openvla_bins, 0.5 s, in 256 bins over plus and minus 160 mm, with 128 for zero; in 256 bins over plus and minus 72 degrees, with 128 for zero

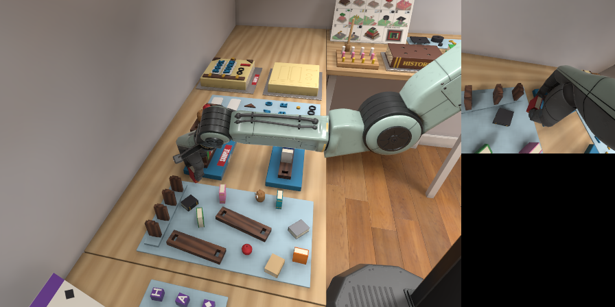R -108 49 865, 2 74 67, -55 -55 63, 16, tips 19 30 148, 21 78 150, 8 53 77, -13 51 68. Camera 690, -3 -75 -66

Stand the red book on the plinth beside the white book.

142 64 78 128 124 125 3 128 128 128 128 128 128 128 128 128 128 128 128
